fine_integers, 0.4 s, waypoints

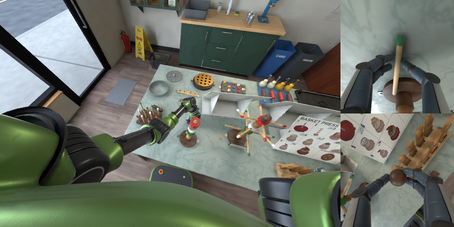R 270 -756 214, 51 -19 -84, -75 -57 -33, 28, tips 0 -23 145, 12 22 146, -12 22 146. L 537 -85 20, -11 4 -99, -34 -94 0, 18, tips 0 18 145, 12 -16 147, -12 -18 147. Base. Camera 99 10 898, 49 10 -86, 20 -98 0
26953,-75644,21363,-25673,14186,-8578,2811,0,-2332,14490,1151,2155,14591,-1151,2222,14624,53715,-8507,1961,-30707,5427,1820,1805,0,1809,14540,1151,-1637,14695,-1151,-1775,14661,0,0,0

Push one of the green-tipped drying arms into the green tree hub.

26934,-75640,21377,-25666,14183,-8589,1261,0,-256,13707,1152,735,14091,-1151,430,14023,53719,-8506,1965,-30707,5425,1819,436,0,1318,14546,1152,-953,14657,-1151,-981,14664,1,-1,-1
